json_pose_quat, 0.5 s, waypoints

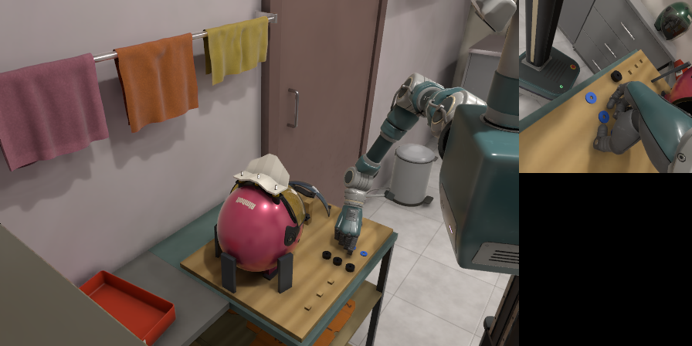R 221 -423 773, 1 0 -100, 14 99 1, 18, tips 17 24 106, 17 70 107, 7 43 72, -10 40 62, -22 39 56. Base. Camera 308 642 1639, 17 -85 -50, -98 -19 0
{"arm": {"position": [0.221, -0.423, 0.773], "rotation": [0.006, 0.068, 0.998, 0.002], "gripper": 0.018, "thumb": [0.017, 0.024, 0.106], "index": [0.017, 0.070, 0.107], "middle": [0.007, 0.043, 0.072], "ring": [-0.010, 0.040, 0.062], "little": [-0.022, 0.039, 0.056]}, "base": [0.000, 0.000, 0.000]}

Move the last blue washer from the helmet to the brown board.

{"arm": {"position": [0.222, -0.424, 0.788], "rotation": [0.005, 0.069, 0.998, 0.004], "gripper": 0.013, "thumb": [0.017, 0.027, 0.105], "index": [0.017, 0.066, 0.106], "middle": [0.007, 0.043, 0.070], "ring": [-0.010, 0.040, 0.063], "little": [-0.021, 0.040, 0.057]}}
